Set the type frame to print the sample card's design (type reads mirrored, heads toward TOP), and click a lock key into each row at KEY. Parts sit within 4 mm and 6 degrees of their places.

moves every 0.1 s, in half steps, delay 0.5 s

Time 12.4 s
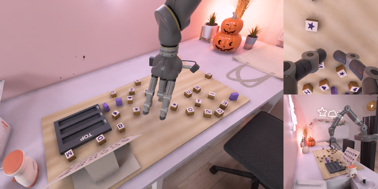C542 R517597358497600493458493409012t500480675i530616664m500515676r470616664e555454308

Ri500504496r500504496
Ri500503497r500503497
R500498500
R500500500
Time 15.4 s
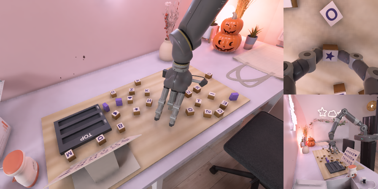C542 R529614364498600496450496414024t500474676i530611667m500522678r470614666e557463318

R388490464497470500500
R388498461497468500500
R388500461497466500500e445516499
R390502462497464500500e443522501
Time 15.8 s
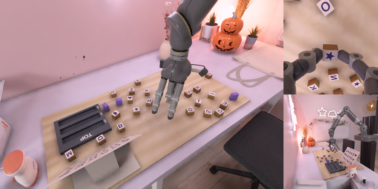C542 R524600362497600496453495412024t500474676i530608669m500522678r470612666e557455310

R388500464496464502500e446526504
R390500462496464502500
R390500462499462502500
R390502462499462502500
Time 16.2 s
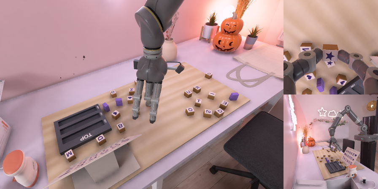C542 R501596354498600494473494404024t500474676i530608669m500522678r470608669e548455308

R388500461497464500500
R390500462497466500500
R387500462497466500500
R388502464497468500500
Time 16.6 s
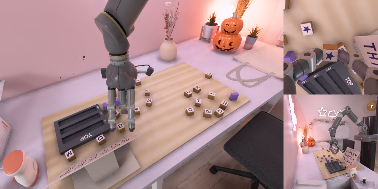C542 R480596346500600491497491400024t500474676i530608669m500522678r470607669e535461308

R393510462499472502500
R398518464500476500500
R423528473500484500500
R454536483502492501500
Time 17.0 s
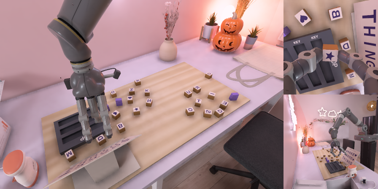C542 R452596336503599489528489405024t500474676i530608669m500522678r470607670e522470308

R478526494500496503500
R493510499
hold
hold
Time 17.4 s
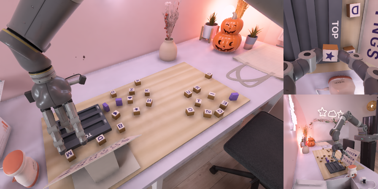C542 R429598328507599488548487413024t500474676i530608669m500522678r470607670e506484305

hold
hold
R502516501502500501500
R502530501
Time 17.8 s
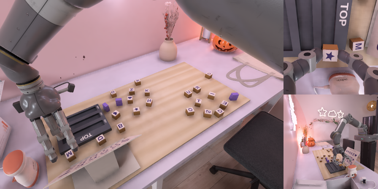C542 R422604325507599488552486416024t500474676i530608669m500522678r470607670e501491304

R500530503
R499520502
R500510500
R500504503502500501500
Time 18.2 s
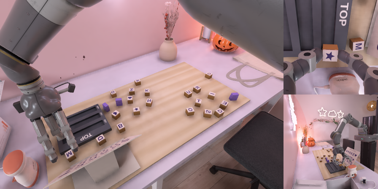C542 R422604325506599488552487416024t500474676i530608669m500522678r470607670e501491304

R500504503503500503500
R500504500506500502500
R503504497509498505500
R502506494510498506500
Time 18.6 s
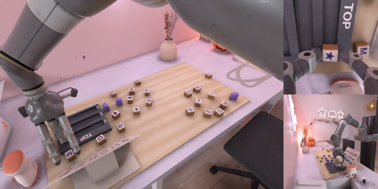C542 R422609325506599489552487415024t500474676i530608669m500522678r470607670e500494304

R500504494507500504500
R492502493503500503500
R495502496502500501500
hold
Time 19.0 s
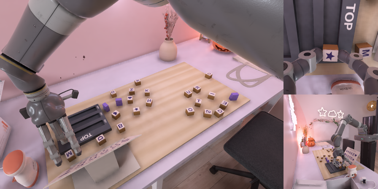C542 R422610326505600491552490415024t500474676i530608669m500522678r470607670e500493304

hold
hold
Rt500503499m500496499
Rt500501500m500499500
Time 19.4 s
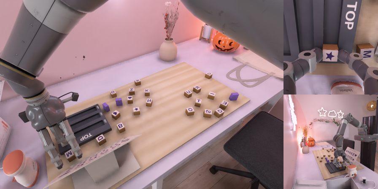C542 R421611325501600497553496415024t500474676i530608669m500522678r470607670e501490303

Rt500499500m500501500
Rt500498500m500502500
Rt500496500m500503500
hold
Rt500499500i500506496m500503500r500506496
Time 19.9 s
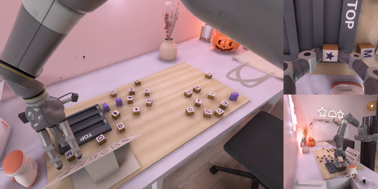C542 R421611325501600497553497415024t500474676i530608669m500522678r470607670e501490303

Ri500511493r500511492
R503496503500502500500i500512491m500501499r500512491
R513478509500508500500i500509493r500510493
R530458518500518500500i500505496r500506495
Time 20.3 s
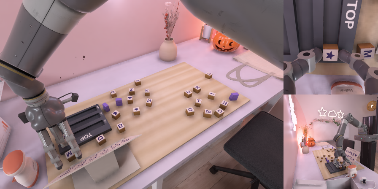C542 R421611325501600497553497415028t500473676i530608669m500524679r470607670e501490303

R555458535500538500500r500504497
R578472550498558499500i500504496m500501500
R586486557498572499500r500504496
R586492557498578499500r500502498
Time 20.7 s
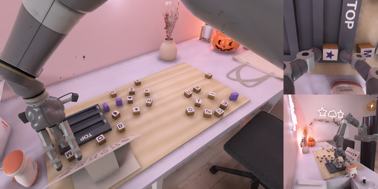C542 R422611325501600497552497415033t500471676i530619662m500527679r470617663e501489303

R585498555498578499500i500501499r500502498
R586502557498576499500
R583504554500570500500
R577506549500560500500
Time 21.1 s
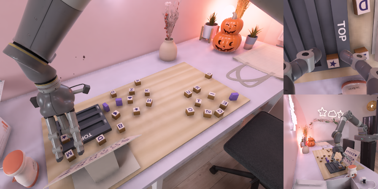C542 R433604332500600497527497404033t500471676i530623658m500527678r470623659e509479305

R561514537498540499500
R539518526500520500500
R519512511500508500500
hold
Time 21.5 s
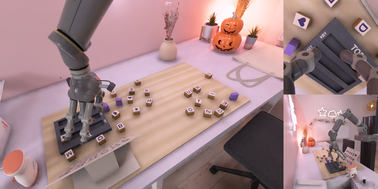C542 R451603345499600496468496406033t500471676i530624657m500527678r470623659e518472307

hold
hold
R500514500
R500528500501500498500
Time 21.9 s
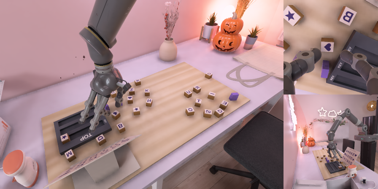C542 R465606353497600497439495421033t500471676i530624657m500527678r470623659e524470310

R500534500e482518503
R500530500
R501520498
R503512500
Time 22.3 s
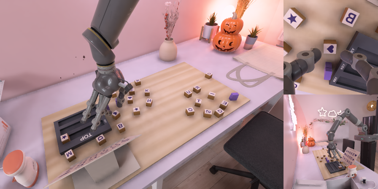C542 R465606354497600496438495422033t500471676i530624657m500527678r470623659e524470310

R500504500
hold
Rt500505500m500496500r500502498
Rt500506500m500495500
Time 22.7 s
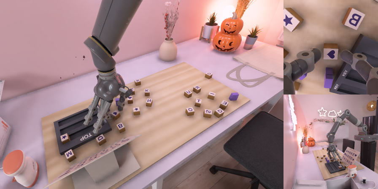C542 R465613354498600497438496422033t500471676i530624657m500527678r470623659e521474311

Rt500506500
Rt500505500m500495500
Rt500503499i500499501m500496499r500502498
Rt500503498i500494505m500494498r500499501
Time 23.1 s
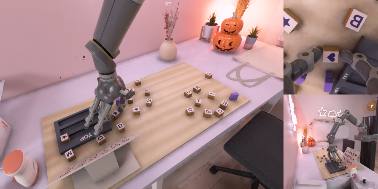C542 R465614354498600497438496422033t500471676i530624657m500527678r470623659e521475311

Rt500505498i500493506m500492498r500497503
Ri500492506m500493498r500496503
Ri500492506r500496503
Ri500492506r500496503
Ri500493505r500495504
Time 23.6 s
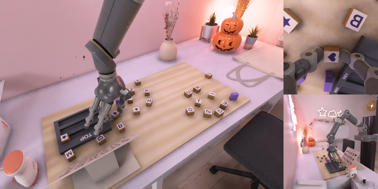C542 R465614354498600497438496422025t500476677i530624657m500524679r470622660e521475311

R500494500
R500468500
R491440498500494500500i500498501r500501499
R459434486497472500500
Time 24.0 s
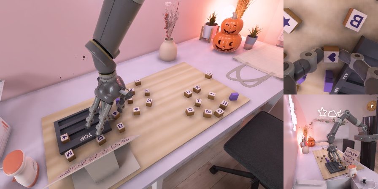C542 R465614354498600497438496422024t500476676i530615664m500523678r470617664e521475311

R425446474496450502500
R403470468496430502500r500498501
R399486467494420500500
R400498468494416500500r500496502
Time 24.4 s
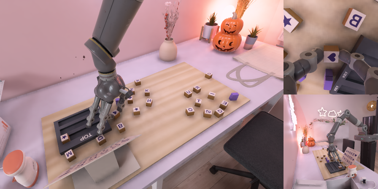C542 R465611354498600497438496422024t500476676i530609669m500523678r470612667e522473311

R400504468494416500500r500496502
R401510467494422500500
R406516468496432499500
R429524478498454499500
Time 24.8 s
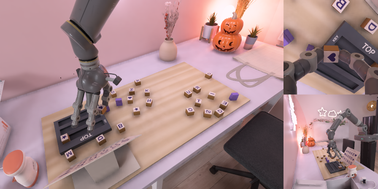C542 R451600349498600494469494405024t500476676i530607670m500523678r470613666e520473309

R457528486500476500500
R481518494
R496506499500498503500
hold
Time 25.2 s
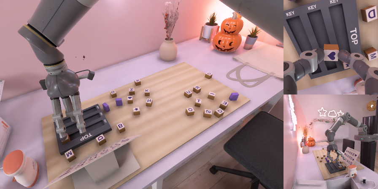C542 R430600341504599490531489405023t500477676i530607670m500523678r470608669e507488309

hold
R500508503497502503500
R500514503496502505500
R502518504496500505500
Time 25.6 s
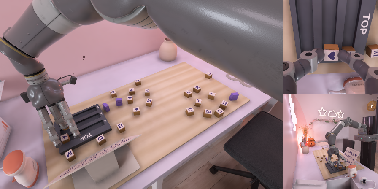C542 R419605337507599490551487415023t500477676i530607670m500523678r470608669e498501306

R502514501
R499510502
R497506503502500501500
R500504503503500503500
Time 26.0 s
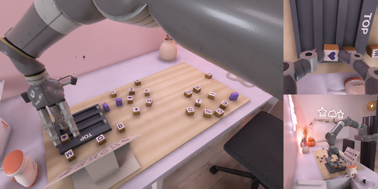C542 R419606338506599489551488415023t500477676i530607670m500523678r470608669e499501306

R503502500506500502500
R503504497509500505500
R502506494510500506500
R503508497507500504500
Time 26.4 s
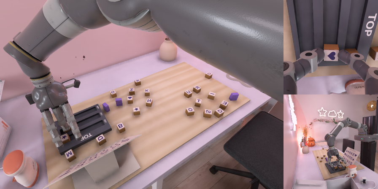C542 R419609338504599487552487415023t500477676i530607670m500523678r470608669e499503308

R501508498504500501500
R500506497502500501500
hold
hold
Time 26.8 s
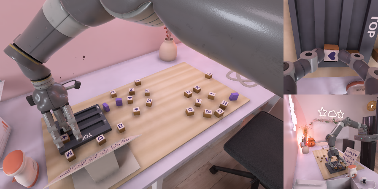C542 R419610338501600491552492415023t500477676i530607670m500523678r470608669e500500308

hold
Rt500502500m500497499
Rt500499500m500499500
Rt500499500m500502500
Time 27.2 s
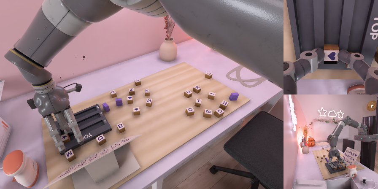C542 R419611338499600495552496415023t500477676i530607670m500523678r470608669e501497308

Rt500497500m500503500
Rt500497500m500504500
hold
Rt500497500i500503498m500501500r500503498
Ri500504497r500504498
R510486504500502500500
R529464507500504500500i500502499
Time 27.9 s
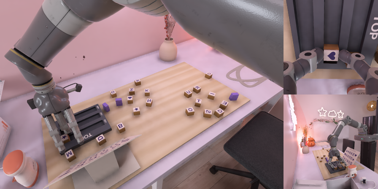C542 R419611337499600495552496415027t500475676i530607670m500525678r470608669e501497308

R560454513500508500500i500507496r500506496
R592464519498514499500i500509494r500509493
R612480524498518499500i500509493r500509493
R618492526500520497500i500506494r500507494
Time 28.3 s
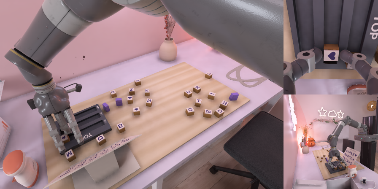C542 R419611337499600495552496415032t500472676i530609669m500527678r470609668e501497308

R618498523500522497500t500499500i500505496
R616500525498524499500r500503498
R616500525498526499500
R618498523500528497500e555458498
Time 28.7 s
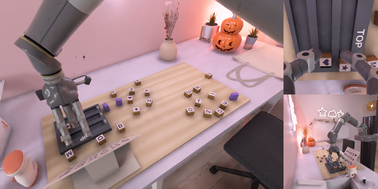C542 R431604340499600495546496412033t500471676i530617663m500527678r470617664e511484310

R618500523500528497500e555462495
R616500525498526499500r500501499e557470499
R618500526498528499500r500502498
R618498523498528499500
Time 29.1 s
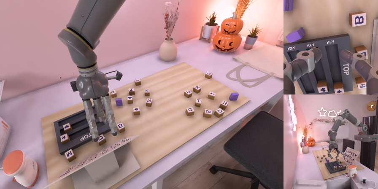C542 R457603346498600496531497405033t500471676i530624657m500527678r470624658e526472312

R616500522500528497500
R616500525500528497500
R616500525498526499500
R616500525498524499500
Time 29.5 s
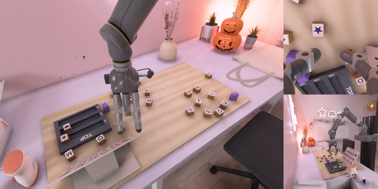C542 R483603352498600496510496401033t500470676i530624657m500527678r470623659e539463312

R618500523498524499500
R618500526500522497500
R616502525500520497500
R611504522498518499500
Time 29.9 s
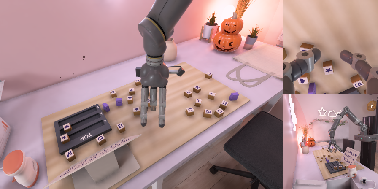C542 R509603358498600497488496401033t500470676i530624657m500527678r470623659e552458312

R593510518498516499500
R568518514500510500500
R537518509
R516508503
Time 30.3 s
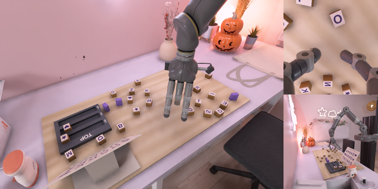C542 R535603363498600496471496404033t500470676i530624657m500527678r470623659e565456312

R502500501501500498500
hold
hold
R499514502
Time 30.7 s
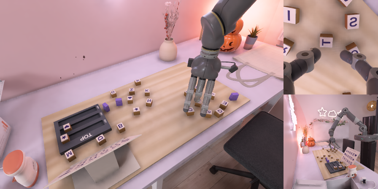C542 R555605368498600496460495408033t500470676i530624657m500527678r470623659e575457313

R497528500
R497534500
R500530500
R502520501
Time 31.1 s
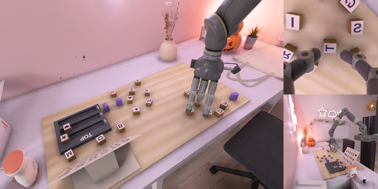C542 R557606368498600496460496409033t500470676i530624657m500527678r470623659e575458314

R501512498
hold
hold
hold
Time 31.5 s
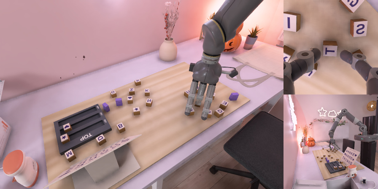C542 R556611368498600496460496409033t500470676i530624657m500527678r470623659e575461317

Rt500506500m500495500r500502498
hold
Rt500506500m500495500
Rt500502499m500499499
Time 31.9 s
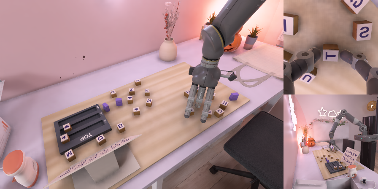C542 R557614368498600496460496409033t500470676i530624657m500527678r470623659e575463319

Rt500503499i500498502m500494498r500501499
Ri500495504r500498502
Rt500504498i500494505m500493498r500496503
Rt500504499i500494505r500496503
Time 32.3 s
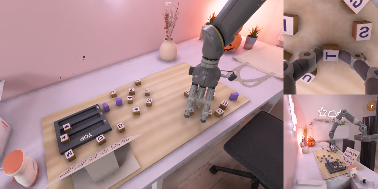C542 R557614368498600496460496409026t500474676i530624657m500524678r470622659e575463318

Ri500492506r500497502
hold
hold
R497468500i500496502r500504497
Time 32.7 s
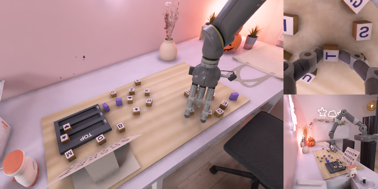C542 R557614368498600496460496409024t500475676i530621660m500523678r470620661e575463318

R490436499498502499500e488462465
R457430494498514499500i500496502r500504497
R419446490499528502500
R396468489499536502500
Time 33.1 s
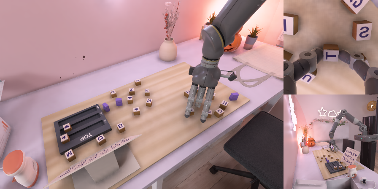C542 R557614368498600496460496409024t500475676i530613667m500523678r470611668e575463318

R389486488497542500500
R386496485497548500500
R387500486499550502500
R387500486500552503500
